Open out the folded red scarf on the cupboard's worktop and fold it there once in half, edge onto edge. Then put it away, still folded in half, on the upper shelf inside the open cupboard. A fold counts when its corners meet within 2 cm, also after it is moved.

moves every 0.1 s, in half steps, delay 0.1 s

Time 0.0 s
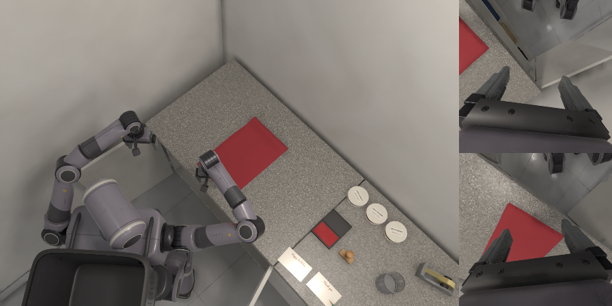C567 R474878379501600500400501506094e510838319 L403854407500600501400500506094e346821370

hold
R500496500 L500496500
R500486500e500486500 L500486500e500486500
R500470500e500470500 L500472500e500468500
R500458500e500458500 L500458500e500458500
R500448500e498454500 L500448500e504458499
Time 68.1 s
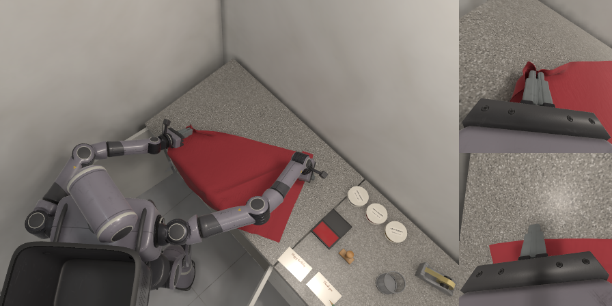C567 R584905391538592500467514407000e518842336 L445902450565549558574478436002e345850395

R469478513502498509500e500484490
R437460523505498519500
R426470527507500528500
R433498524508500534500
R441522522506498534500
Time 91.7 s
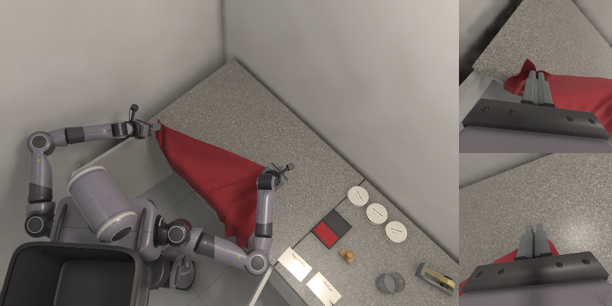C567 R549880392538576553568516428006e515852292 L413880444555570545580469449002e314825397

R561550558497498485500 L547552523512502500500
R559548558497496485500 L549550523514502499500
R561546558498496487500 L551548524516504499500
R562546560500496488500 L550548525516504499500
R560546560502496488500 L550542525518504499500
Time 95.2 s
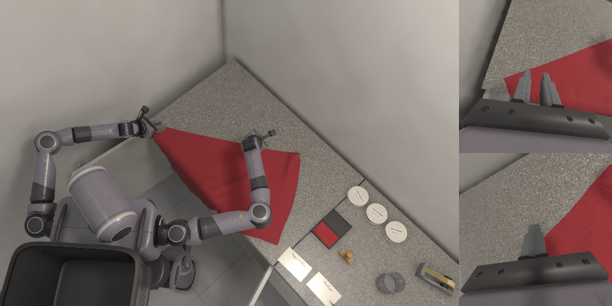C567 R523888434523580556563532429000e519839331 L414882445552573544569495428022e321823397

R377518526497494516500e485486550 L460486472495508507500
R379522527499494516500 L463486471495508505500
R379526527499496516500 L465488471495508503500
R382534525499496514500 L467490472495508503500
R384538525499496514500 L468494474493506503500
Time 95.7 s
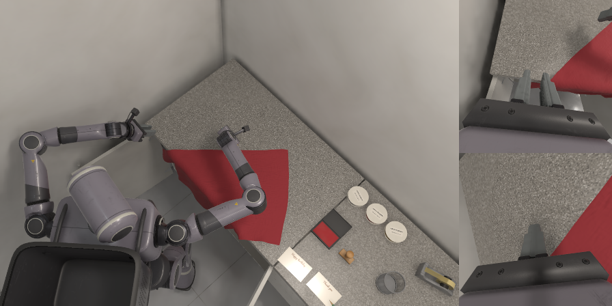C567 R490894442508583555560540431000e515837345 L404878437552577537563494423022e310820395

R392538523500496512500 L470494476496504501500
R434524514501498508500e479500537 L482496485
R477508504 L495498495498502500500
hold
R502500500
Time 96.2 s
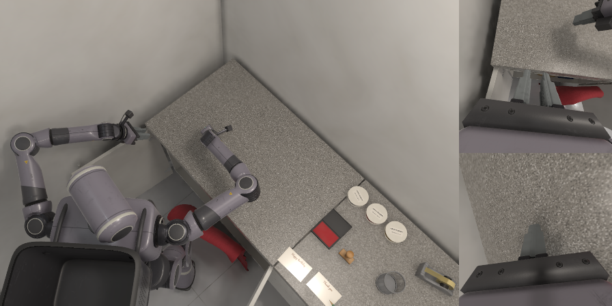C567 R472900446500583555559544432000e509838356 L399877433553578533561492421022e303819393

hold
hold
hold
hold
hold
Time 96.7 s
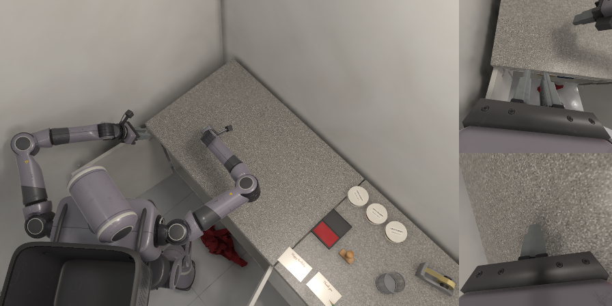C567 R472900446500583555559544432000e509838356 L399877433552578533561492421022e303819393

hold
hold
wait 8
R471484468494506513510 L493484495500498498500
R443468437487512524509 L487466492499494496500e482478487
R433460423484514530500 L484456489499494494500e479476484
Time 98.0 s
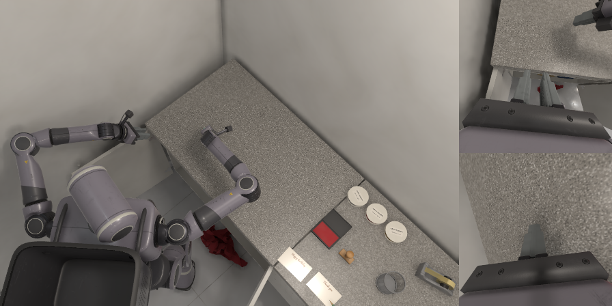C567 R468898442496585552554546429000e510837354 L398875433553578534562492422022e301817392

R434468425482516529511 L486458489499496494500e478482486
R436476427480516529500 L485458491497496495500
R438480430478516529505 L485458491497494495500
R444484431478518529500 L487460492499494494500
R445488433479518527504 L487462492499496494500
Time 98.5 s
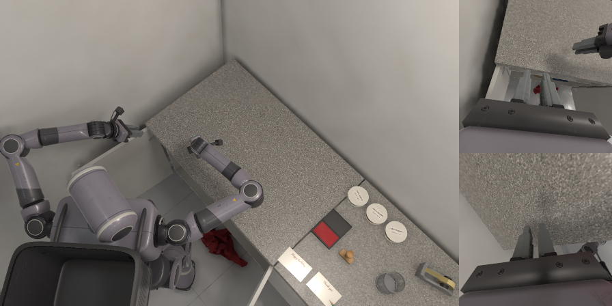C567 R452891424481589541533545417015e512836350 L394864430555576535565487425022e296813389

R449490436477518524500 L485462491497496495500
R452494440477518524504 L487460492497496495500
R456498443477518524500e501498494 L487462492499496496500
R459504446475518524504e501496494 L487464492499496496500
R461508448474518522500e500506498 L489466494499496496500
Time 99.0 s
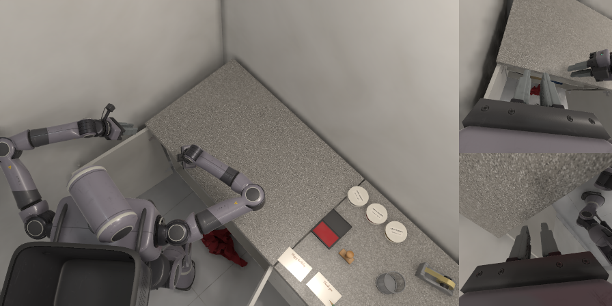C567 R439889407465590527508532405023e514836347 L391854428557574536567483428022e291810385

R462514450472518519504e500512502 L489470494497496495500
R466520455472516517500e499508504 L491470494497496495500
R468524455471516515504 L489470492499496496500
R468528455469516515500 L491472492499496496500
R468532455469516515504 L491472494499496496500
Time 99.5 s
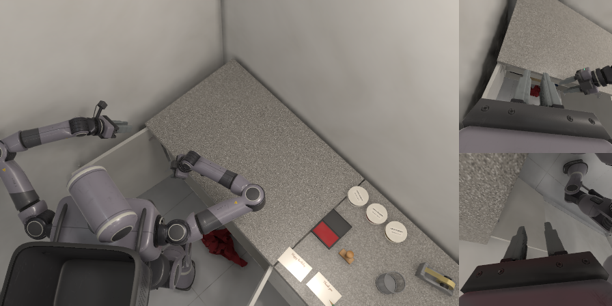C567 R429893394453587511488506401035e514838347 L388845426559572537569479431022e287808382

R469536458469518513500 L491470494499496496500
R471540458470518511506 L489468492499498496500
R476548455468516510500 L487466492499498496500
R480556454468516508508 L487462494497496495500
R493570452475518506500 L485454491497494493500
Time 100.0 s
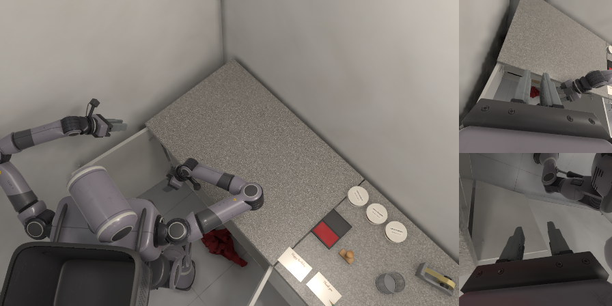C567 R421904382443582494474475407045e513843350 L385837424561570538570475433022e284807379

R507580450481518503507e504526487 L482448489498494491500e484486477
R522586447490516500500 L482448487497494493500
R532584447500512500506 L484454489497494493500
R538582446506512499500 L487460492497496493500
R540578446511512498505 L487464494497496495500
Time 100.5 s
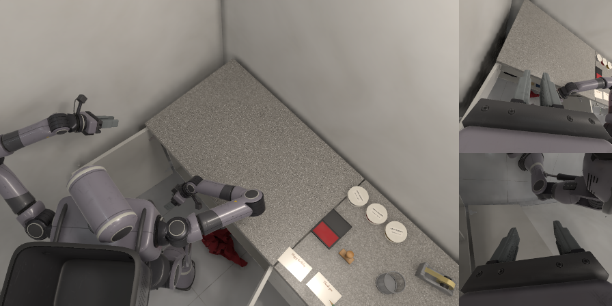C567 R423926369439579491462461416066e515851345 L381824421563567539572468438022e280804374

R540578446513512498500 L489466494499496496500
R542576447515512497505e511522441 L491470492499496496500
R542570451517510495500e508520445 L491474494499498496500
R540564457517508495500e505518452 L491476494499498496500
R535554464515506497504 L492480497498498498500
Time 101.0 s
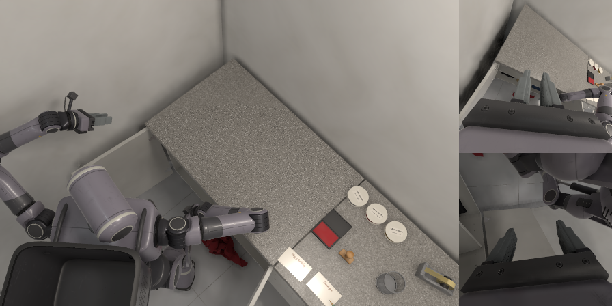C567 R434947355441580508452473417076e518856330 L378815419565565540572464441022e278803371

R527542472513506496500 L496486497498498498500
R520532479513504496500 L498490498
R518530479511504498500 L496490497
R518530479511504498500 L494490497498500498500
R515524482509504498500 L496492497
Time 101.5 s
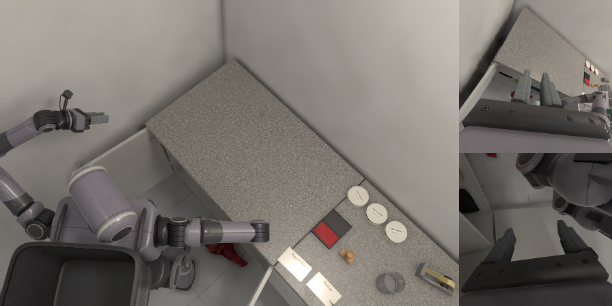C567 R441958347443580520448483416080e518861320 L376811418566564540572462442022e278802370

L498496500
R502502498
hold
hold
R531506510505508493500e502492490
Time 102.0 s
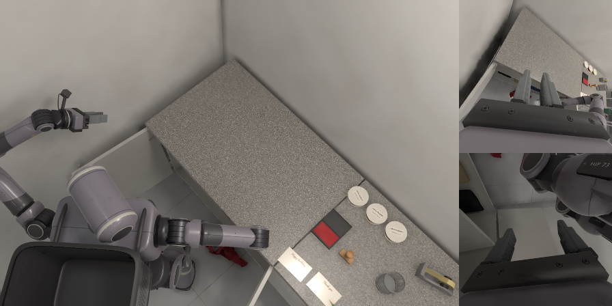C567 R444961344444580523446487417080e518862315 L376810418566563540572461443022e278802370

R561510521513514484500
R575518522516518481500
R579530514516522481500
R580544507514522478500
R573558499512522478500
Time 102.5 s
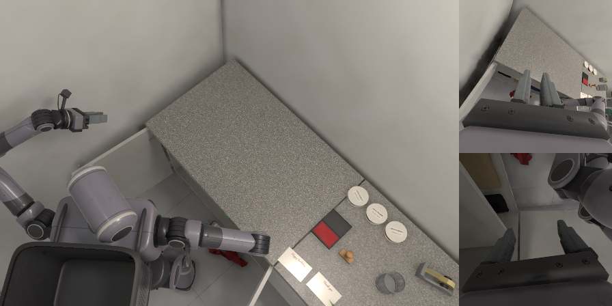C567 R463968348464584541433507426080e518861308 L376810418566563540572461443022e278802370

R566568496510520479500
R561576491506518481500
R553582487502516480500
R545584486499514482500
R540586483497512483500
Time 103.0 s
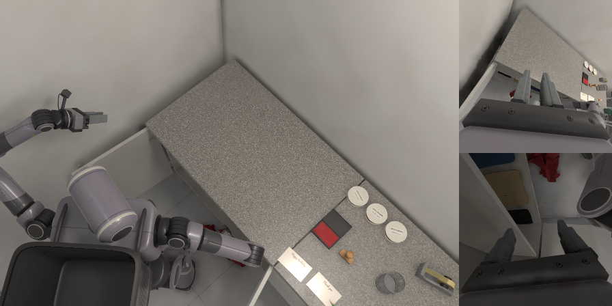C567 R477987346485586549425522438080e513873302 L376810418566563540572461443022e278802370

R536588482495512485500
R530588479495512485500e452566495
R526590478493510484500
R520576479492508488500
R510540488
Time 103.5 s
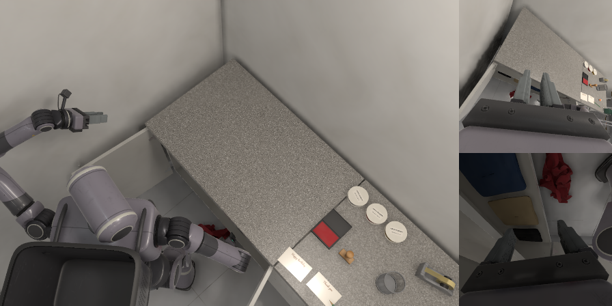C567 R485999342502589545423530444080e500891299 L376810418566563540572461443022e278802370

R505510495
hold
hold
hold
R502506500e502506502 L500504500e500502498
R500514500e502514502 L500512500e500510498
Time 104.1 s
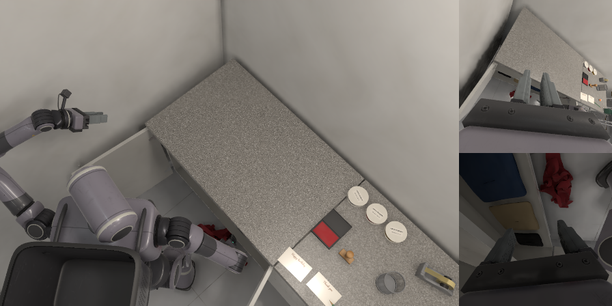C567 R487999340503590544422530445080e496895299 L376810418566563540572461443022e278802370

R500520500e502520500 L500520500e502520498
R500526500e502526498 L500528500e502528500
R500534500e500534500 L500534500e502534500
R500542500e498542500 L500542500e500540500
R500548500e496546499 L500548500e500544500
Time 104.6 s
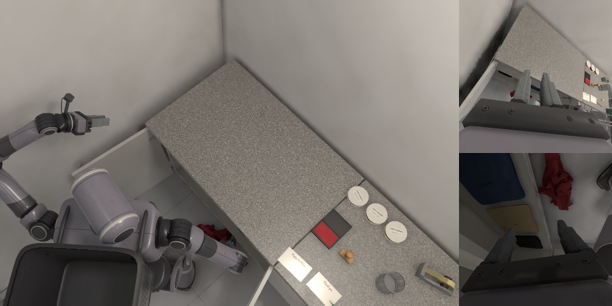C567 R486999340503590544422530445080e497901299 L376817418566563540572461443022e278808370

R500552500e492552501 L500552500e498546502
R500548500e492548501 L500548500e498544502
R500542500e496542499 L500544500e500540500
R502540500e500540500 L500540500e500540500
R500542500e500542500 L500540500e502540500
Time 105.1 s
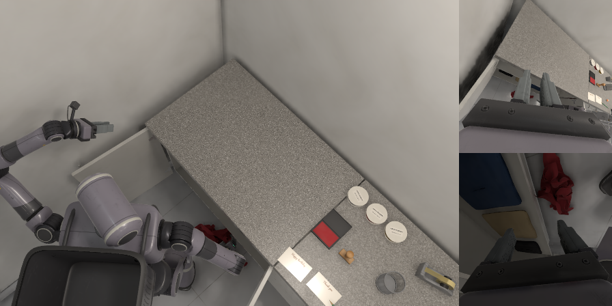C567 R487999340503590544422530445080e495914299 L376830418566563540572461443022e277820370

R500538500e504540501 L500538500e502540500
R500540500e502540500 L500540500e502540500
R500542500e498542500 L500542500e500542500
R500540500e500542500 L500542500e500540500
R500538498e502540500 L500540500e502540500
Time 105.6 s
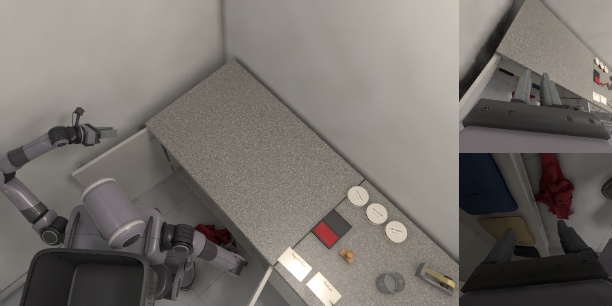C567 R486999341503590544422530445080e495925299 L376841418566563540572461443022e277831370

R500538500e502538500 L500538500e502540500
R500542500e498542500 L500540500e500540500
R502542500e498542500 L500542500e500540500
R500540500e500540500 L500540500e500540500
R500538500e502540500 L500538500e502540500
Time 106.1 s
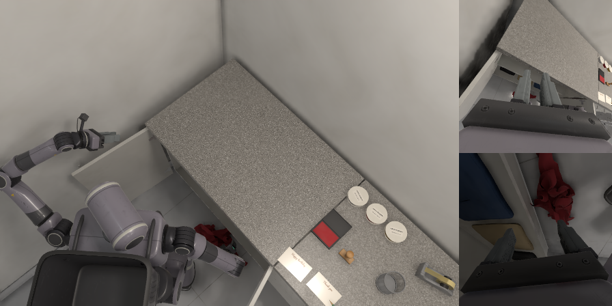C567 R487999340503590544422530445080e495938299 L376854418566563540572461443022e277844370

R500538500e502540500 L500538500e502540500
R500542500e500542500 L500542500e500542500
R500542500e500542500 L500542500e500542500
R500542500e500542500 L500542500e500542500
R500540500e502540500 L500540500e502540500
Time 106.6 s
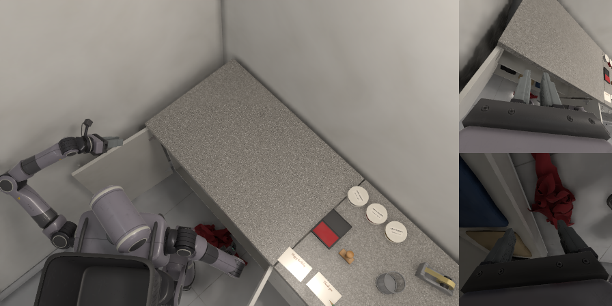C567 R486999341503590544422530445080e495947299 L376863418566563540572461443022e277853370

R500542500e500542500 L500542500e500542500
R500542500e500542500 L500542500e500542500
R500542500e500542500 L500542500e500542500
R500544500e500542500 L500542500e500542500
R500544500e500544500 L500544500e500542500
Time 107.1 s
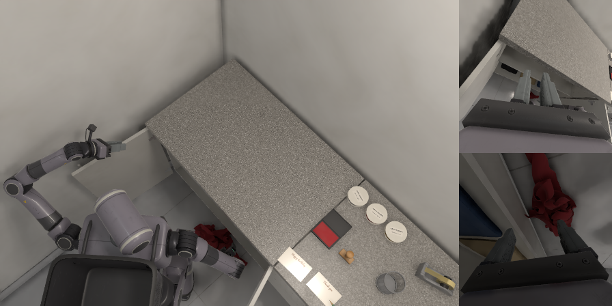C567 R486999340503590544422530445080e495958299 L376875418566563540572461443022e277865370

R500542500e500542500 L500542500e500542500
R500540500e502540500 L500540500e500542500
R500540500e502540500 L500540500e502542500
R500542500e500542500 L500544500e500542500
R500542500e500542500 L500542500e500540500
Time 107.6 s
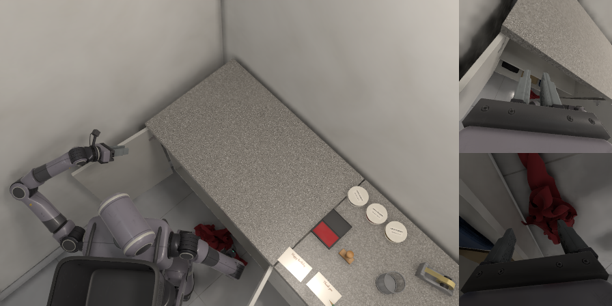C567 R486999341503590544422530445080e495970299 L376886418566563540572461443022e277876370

R500536500e504538501 L500536500e502540500
R500530500e510532500 L500528500e504538501
R502522498e508524499 L500522500e504528501
R500514500e502516500 L500514500e502516500
R500506500e500506500 Le500506500
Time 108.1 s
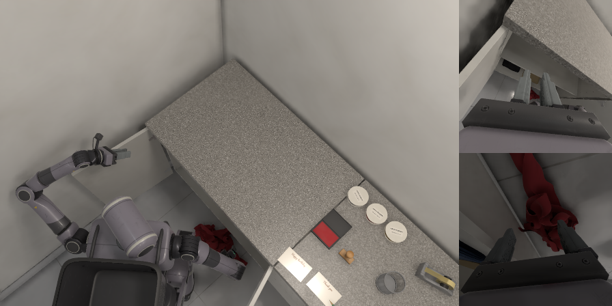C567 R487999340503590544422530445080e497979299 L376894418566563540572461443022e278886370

hold
hold
R500516500489500492495
R500532500478500486489
R500540500470500484500 L500502500
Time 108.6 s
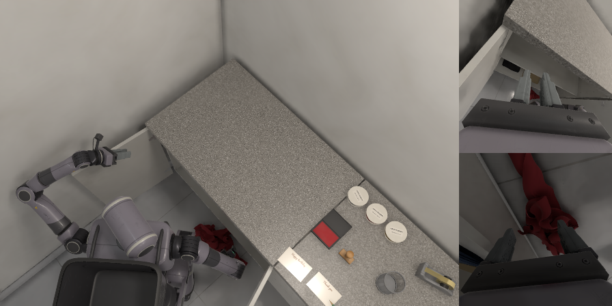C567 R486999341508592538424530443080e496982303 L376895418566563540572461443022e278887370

R503540496468500484484
R503538496471500482500
R500536498473500483500
R500524500479500490500
hold
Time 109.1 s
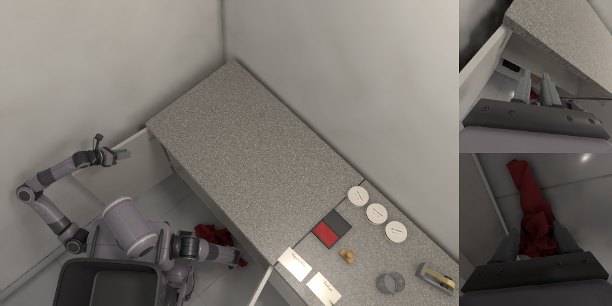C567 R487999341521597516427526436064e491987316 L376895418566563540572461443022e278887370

R500502498498500500500
hold
hold
R500504500
R500508500
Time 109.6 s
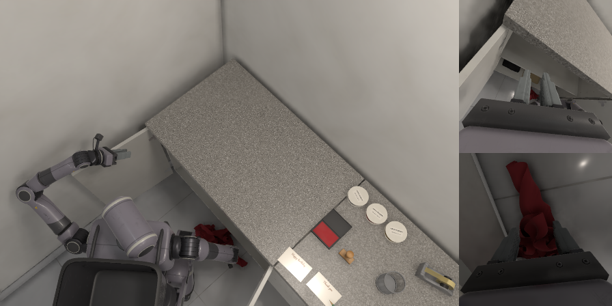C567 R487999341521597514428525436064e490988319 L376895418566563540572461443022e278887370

R498512500
R498512500
R500512500500500500497
R500512502
R498512502
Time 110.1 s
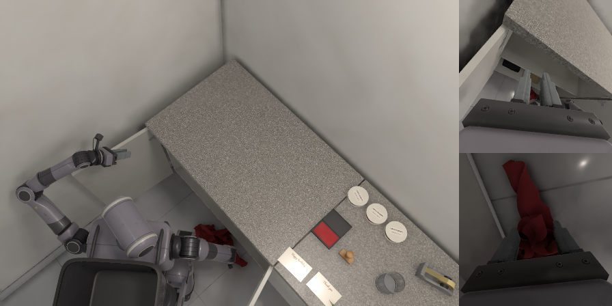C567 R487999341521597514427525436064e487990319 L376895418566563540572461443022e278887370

R498510500498500500500
R498510500
R500512500
R500512500
R498512500
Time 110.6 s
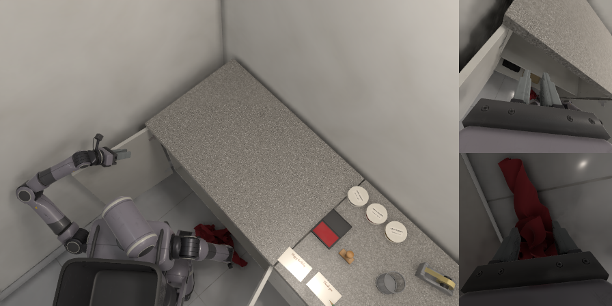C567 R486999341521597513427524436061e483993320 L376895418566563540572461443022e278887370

R500510500
R498512500500500502500
R500512500
R498512500498500500497
R500512502
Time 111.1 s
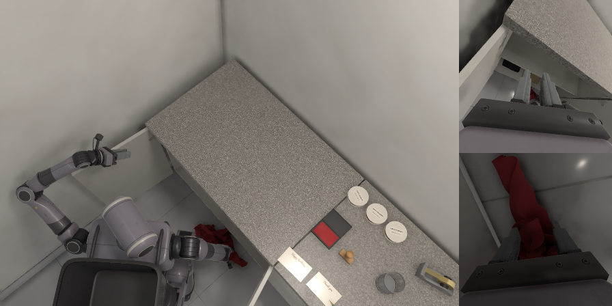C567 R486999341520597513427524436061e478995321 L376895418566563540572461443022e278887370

R498512502
R500512500
R498512500
R498510500
hold
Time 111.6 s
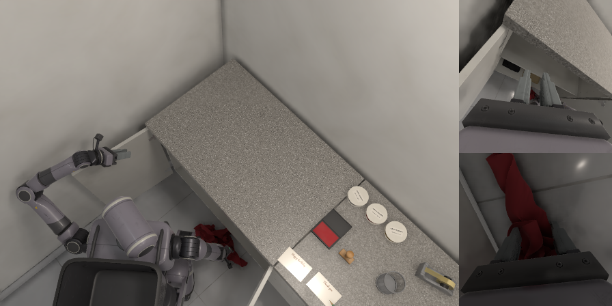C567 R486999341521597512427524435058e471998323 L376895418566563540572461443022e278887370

hold
hold
R500500500500500502460
R500500500500500502460
R502500500500500500460
hold
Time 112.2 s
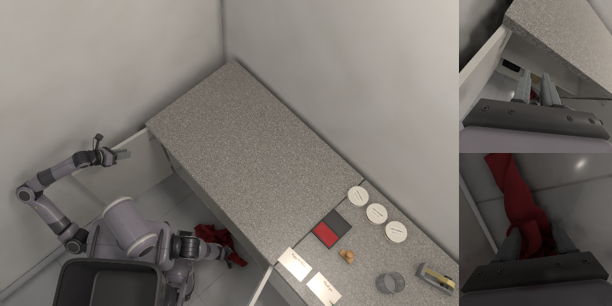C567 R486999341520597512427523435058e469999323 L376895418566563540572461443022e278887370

hold
R498500500500500500465
hold
hold
hold
